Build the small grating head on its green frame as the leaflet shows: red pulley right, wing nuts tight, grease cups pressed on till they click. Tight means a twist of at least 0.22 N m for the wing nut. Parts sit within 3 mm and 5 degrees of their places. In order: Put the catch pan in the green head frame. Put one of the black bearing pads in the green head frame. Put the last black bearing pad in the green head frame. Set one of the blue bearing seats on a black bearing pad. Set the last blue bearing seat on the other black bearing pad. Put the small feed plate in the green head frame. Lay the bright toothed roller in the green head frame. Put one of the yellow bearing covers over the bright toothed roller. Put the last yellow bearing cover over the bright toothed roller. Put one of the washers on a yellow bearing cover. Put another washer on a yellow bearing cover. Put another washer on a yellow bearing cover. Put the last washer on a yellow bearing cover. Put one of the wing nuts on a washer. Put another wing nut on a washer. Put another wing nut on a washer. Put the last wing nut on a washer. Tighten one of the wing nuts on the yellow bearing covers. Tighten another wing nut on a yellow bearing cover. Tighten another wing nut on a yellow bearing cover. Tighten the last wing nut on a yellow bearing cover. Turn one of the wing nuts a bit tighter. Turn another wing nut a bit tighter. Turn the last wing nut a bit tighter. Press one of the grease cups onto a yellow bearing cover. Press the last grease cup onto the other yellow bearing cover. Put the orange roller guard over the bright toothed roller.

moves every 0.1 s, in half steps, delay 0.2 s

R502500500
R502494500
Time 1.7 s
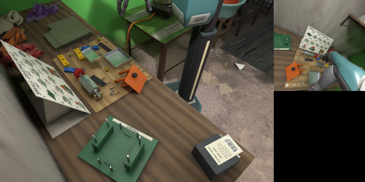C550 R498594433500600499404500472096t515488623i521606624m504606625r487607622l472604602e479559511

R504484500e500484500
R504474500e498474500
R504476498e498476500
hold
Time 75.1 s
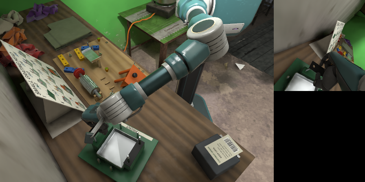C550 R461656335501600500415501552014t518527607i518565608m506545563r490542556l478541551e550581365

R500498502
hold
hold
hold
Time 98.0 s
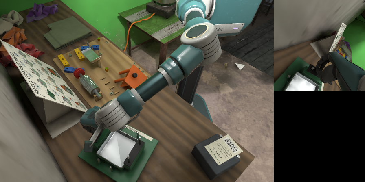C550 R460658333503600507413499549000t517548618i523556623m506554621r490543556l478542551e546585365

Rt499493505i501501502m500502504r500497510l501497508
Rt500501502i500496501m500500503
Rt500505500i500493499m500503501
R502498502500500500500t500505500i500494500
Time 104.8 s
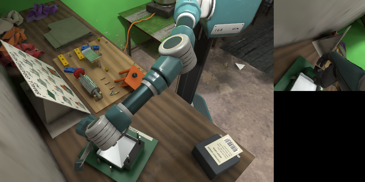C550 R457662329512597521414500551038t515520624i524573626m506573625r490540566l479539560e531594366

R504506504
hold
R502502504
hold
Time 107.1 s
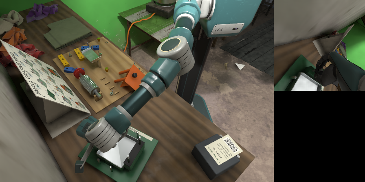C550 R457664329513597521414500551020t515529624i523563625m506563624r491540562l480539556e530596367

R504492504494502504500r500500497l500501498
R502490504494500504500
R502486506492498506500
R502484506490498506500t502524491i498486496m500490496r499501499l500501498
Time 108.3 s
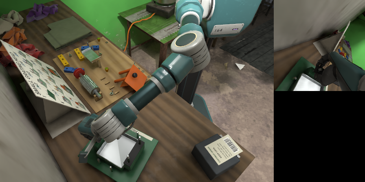C550 R458663329506599509414501551021t515529624i523565626m506564625r490541556l478542551e540590365

R500474504500494500500
R500468504502490500500
R500470502504490500500
R504492504504490498500t502524491i499486495m500487495
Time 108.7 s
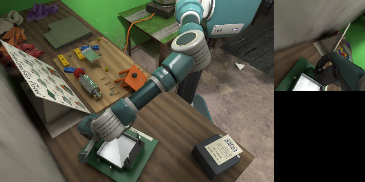C550 R457662329506599509413501549023t515527624i523565626m506565626r490543556l478542551e540589365

R500510506506488498500
R500514508504488496500t500508497i500496499m500498500
Rt500508497i499496499m500497500r500500501
R500516508502498498500t500509496i499495498m500497499l500500501
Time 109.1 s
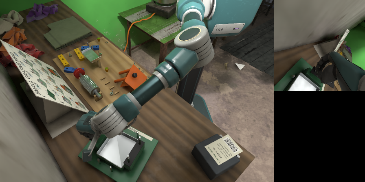C550 R458657329505599512409499541000t518545619i523552622m506553621r490543556l478542551e541587365

Rt500511496i499494498
Rt500512495i499493497m500497498
hold
R500512508t499503498i499499499m500503500r500499501l501499501
R500506508t498488503i500511501m500513503r500498506l501499503
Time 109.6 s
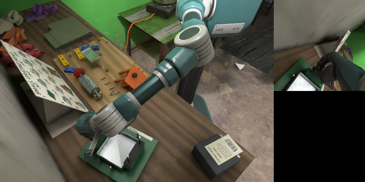C550 R458657329505599513408500538000t518545620i523553623m506552621r490543557l478542552e541586365

R500502508t498477505i501517502m500519504r500496506l500498505
R502500510t498475505i501518502m500518504r500498507
R506500508t498478502
R508496504t499492500r500501503l500500502
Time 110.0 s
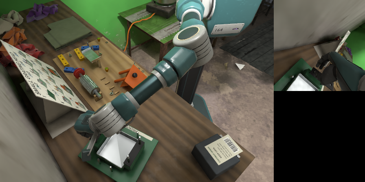C550 R456657329506599513408500539020t516531623i524566625m506566624r490540562l478540555e541586365

R510496508500502500500t500499500
R510498514500504500500l501500502
R513498522500504500500t500502500l501499502
R515496528500506500500l501500501
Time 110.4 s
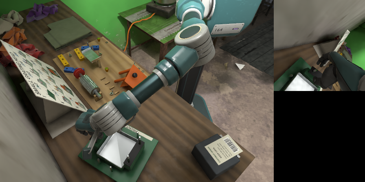C550 R458656330506599513408500540040t515519624i524573625m506573626r490540566l478540558e542585365

R519496532500508500500l500499501
R521496535500510500500
R521498537500510498500
R521498535500508498500
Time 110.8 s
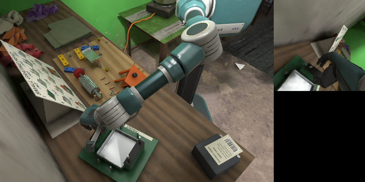C550 R461656336506599513410500544038t515520624i524573625m506573626r490540566l479539559e546583365

R517498530500508500500
R515496524500506500500
R510496516502504500500
R506498510
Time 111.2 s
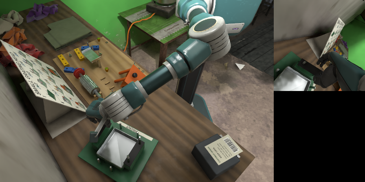C550 R465656342508599512413501550038t515520624i524573625m506573626r490540566l478539560e551580365

R502500506500502500500
hold
R502498504
hold
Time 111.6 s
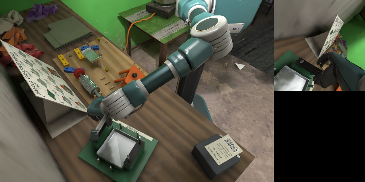C550 R465656344508599512414501551038t515520624i524573625m506573626r490540566l478539560e552579365

hold
R504502498498498502500
R506508494
R506508496
R502506500
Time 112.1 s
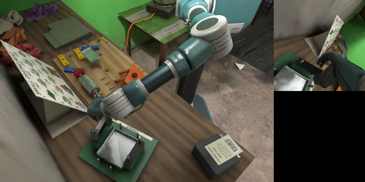C550 R465656344508599512414501551038t515520624i524573625m506573626r490540566l478539560e552579365

hold
hold
hold
Rt500505500i500495500m500494500
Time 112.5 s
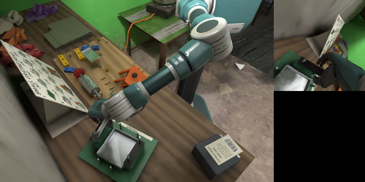C550 R466658343508599512414501551038t515520624i524573625m506573626r490540566l478539560e553581365

hold
Ri500495500m500494500
Rt500504500i500495500m500494500
Rt500504500i500495500m500494500
Ri500495500m500499499
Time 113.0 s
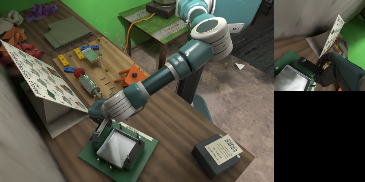C550 R466658343508599512414501551029t515524624i524569625m506568626r490540566l478539560e553581365

Rt500504499i499497499m500496498
Rt501515496i499493498m500491496r500500498l501501498
Rt502525492i498488496m499486495r500500497
Rt503527491i498487496m499485494l501501497
Rt503527490i498486495m499484493r500500497l501500497
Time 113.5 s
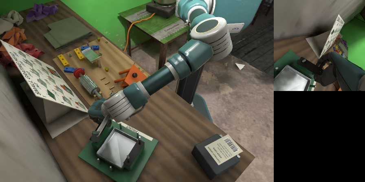C550 R466658343508599512414501551024t515527624i524566625m506566626r490540566l479539559e552581365

Rr500500497
Rl500500498
Rm500484494r500500497l500500498
hold
